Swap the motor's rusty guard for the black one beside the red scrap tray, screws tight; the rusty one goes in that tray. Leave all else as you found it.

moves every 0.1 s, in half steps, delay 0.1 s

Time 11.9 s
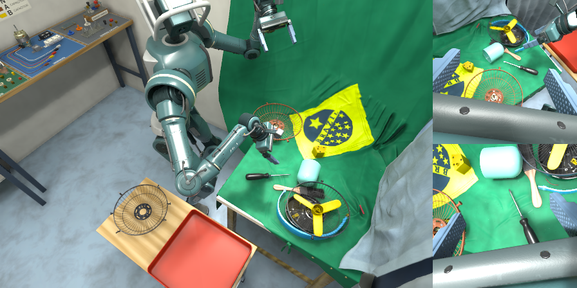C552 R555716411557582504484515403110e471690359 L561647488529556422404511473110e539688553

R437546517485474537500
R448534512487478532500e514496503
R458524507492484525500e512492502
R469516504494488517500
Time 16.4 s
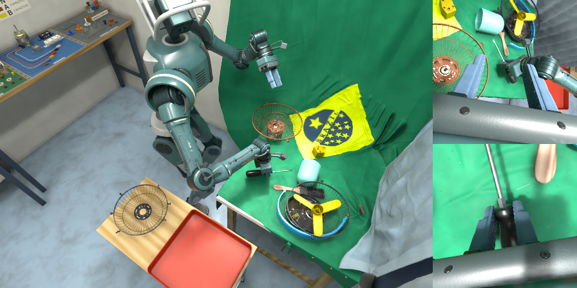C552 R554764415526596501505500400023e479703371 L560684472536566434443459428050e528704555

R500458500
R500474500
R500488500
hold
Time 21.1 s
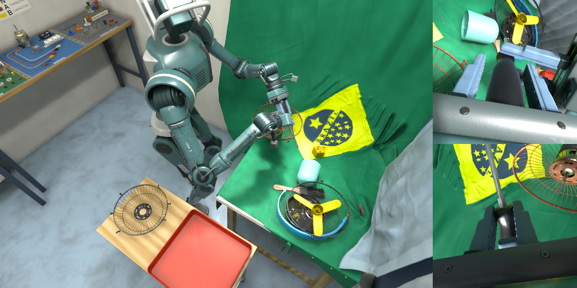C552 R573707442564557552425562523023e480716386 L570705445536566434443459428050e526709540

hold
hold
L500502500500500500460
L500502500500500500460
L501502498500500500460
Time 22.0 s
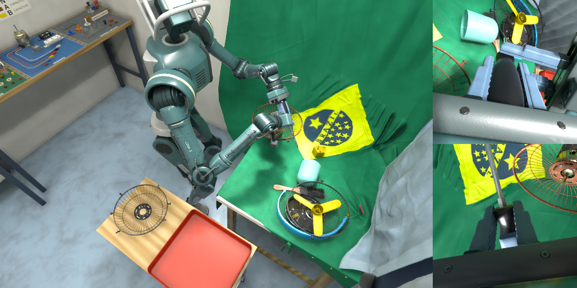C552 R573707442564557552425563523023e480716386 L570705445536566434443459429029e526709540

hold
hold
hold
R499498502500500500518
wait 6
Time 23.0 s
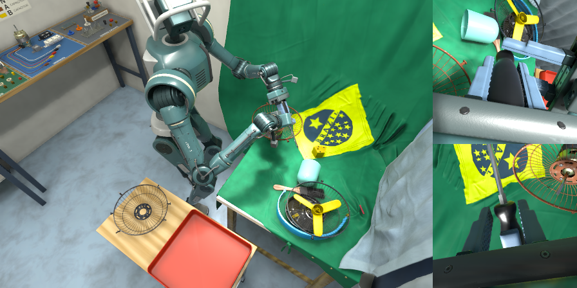C552 R573707442564557552426563523039e480716386 L570706445536566434443459429029e526709540

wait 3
R498498499
R494494494
R487488487
R475478479
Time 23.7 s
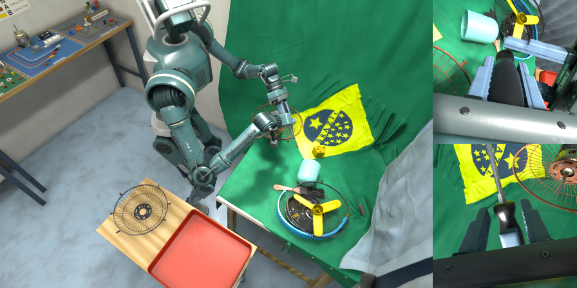C552 R573706442564557552425563523041e480715385 L570706445536566434443459429029e526709540

R465470472
R461468470
R465470472
R475478479
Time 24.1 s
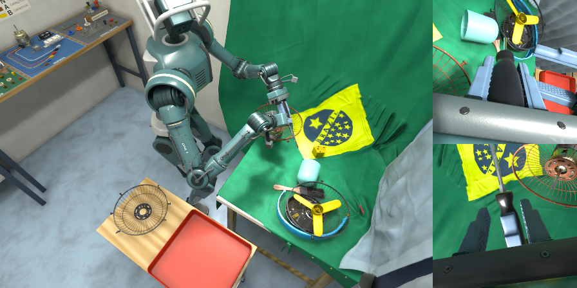C552 R566700436564557552426563523041e476713380 L570706445536566434443459429029e526709540

R485488489
R494494494
hold
hold
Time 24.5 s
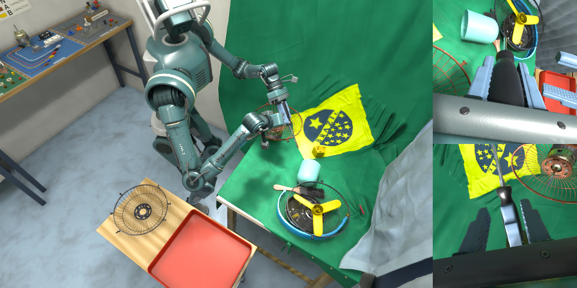C552 R562697433564557552425562523041e473711376 L570706445536566434443459429029e526709540

hold
L499498504506506496500
L497494509512514489500
L495492515522528478500
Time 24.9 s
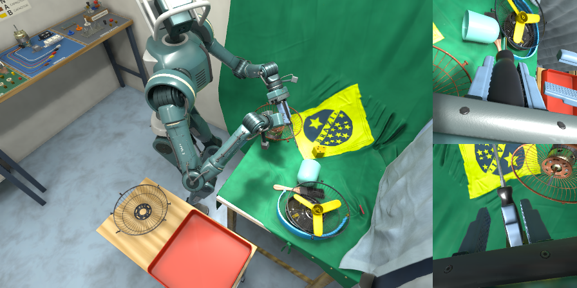C552 R562697433564557552425563523041e473711376 L570705445535567435440463429029e527708540

L494490523534542469500
L492486529540556461500e537450521
L492484531546566458500
L492484531547570459500
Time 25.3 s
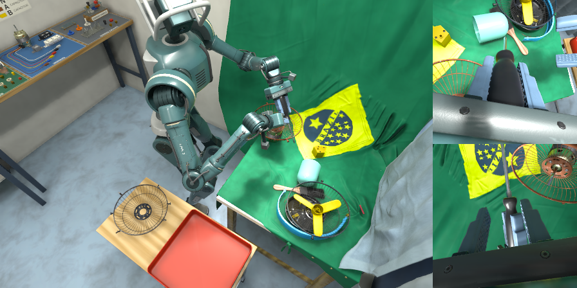C552 R562697433564557552425563523041e473711376 L569703450531575442413498451029e533700545

L492484531545574460500
L491486533544576464500
R500500500500500500494 L494488532542578468500
L494488530542580470500
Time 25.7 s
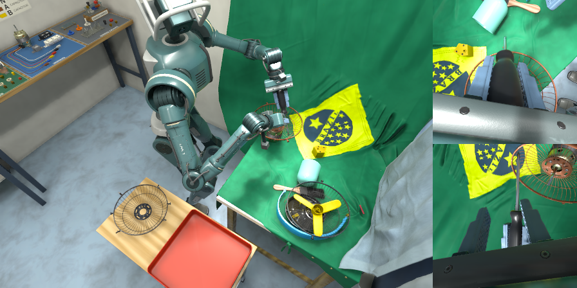C552 R562697433564557552425563523040e473711376 L567699457525585454406533510029e541686549

R499502502 L492488529539584471500e514458503
R498512512494496500500 L492490529537584477500e511462504
R496524524485492499500 L494492530537586478500
R492540537475486500500 L495492528534588482500
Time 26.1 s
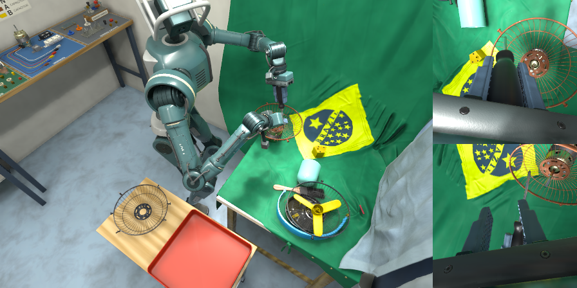C552 R562699435563558552425563519035e473711377 L565697464517593468441536572029e544676550

R484556547466480501500 L495494528532588485500
R474568553461474502500e522504518 L495494528529590489500
R463574553459470503500e521506520 L495494528528592492500
R454574548458466505500e518504515 L493496527527592494500e505460497
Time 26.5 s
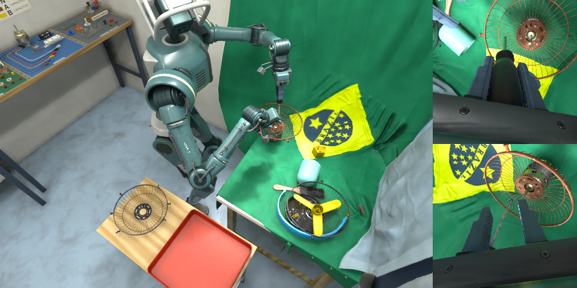C552 R557712445554572544424564490035e478712379 L564696470509598482504518598029e546667550

R449572540460466506500 L494498525524590497500e505454497
R448564531466468508500 L496498524520582503500e503450503
R452554524472472508500 L496500520518568504500e502462501
R463538515482480504500 L497498514511548504500
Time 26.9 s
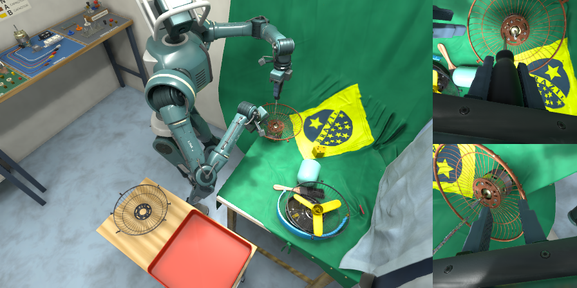C552 R547728453541585533428552454035e481713382 L563696476502600496563502577029e547658550

R477522507489488503500 L497498508506530502500e500488500
R489512503 L499500504502514501500e500488500
R496504501
L502500501500500500500
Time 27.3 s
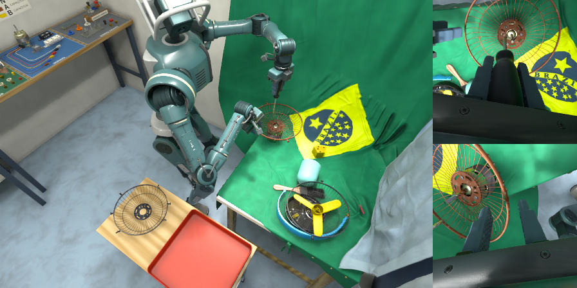C552 R542732455537588529431547445035e481713383 L562695477500600500577500564029e547654550

hold
R502500501 L500500500
R503506503 L500504500
R506512506 L502510501
R509522509 L504516501500502500500
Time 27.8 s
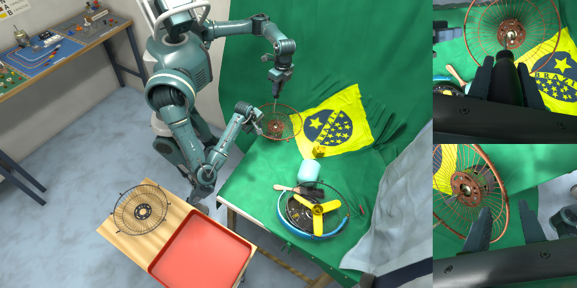C552 R543733455537588529431547445035e481713383 L563696477500600500577500564029e547655550

R513532511 L502522501
R515538513 L500532500
R516540514 L500538500500502500500
R516536514 L500538500
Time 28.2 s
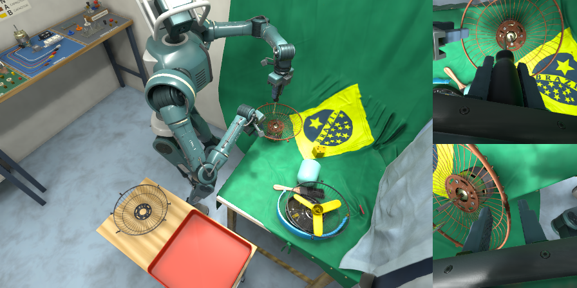C552 R546740458537588529431547445035e481715385 L563702478500600500578500563029e547657550

R515530511500500500465 L500534500500502500500
R508520507 L500522500
R505510504 L500512500
R502504501 L498506499
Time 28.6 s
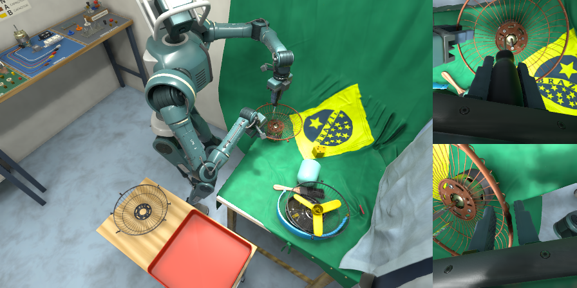C552 R549746460537588529431547445020e481716388 L563708478500600500579500562029e547661550

hold
hold
hold
hold
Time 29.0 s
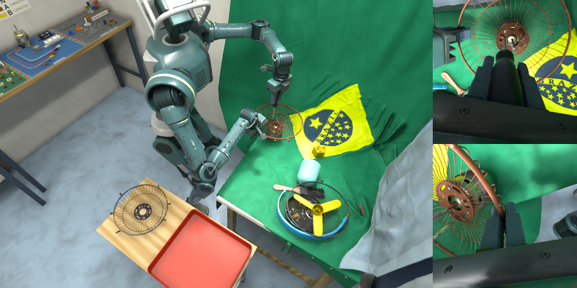C552 R549746460537588529431547445005e481717388 L563709477500600500579500562029e547661550

R501498503
L500502500
L497516501
L496532505
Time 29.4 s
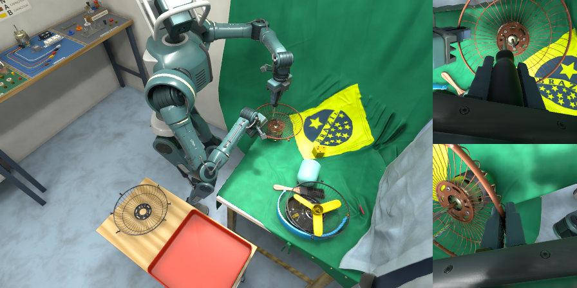C552 R549746460537589529430546445005e482717388 L563710477500600500579500562029e547661550

L496532505
L499522502
L500516500
L500514500
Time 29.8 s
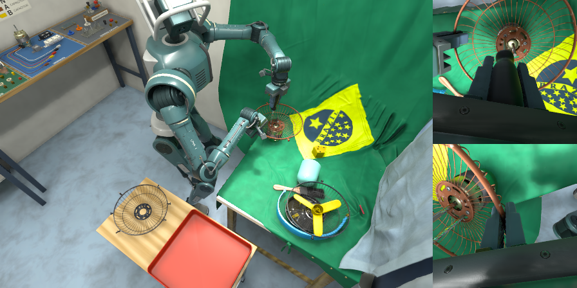C552 R549746460536589529430546445005e482717388 L562716478500600500579500562029e546664551

L500516500
L500520500
L500528500
L500536500500496500500
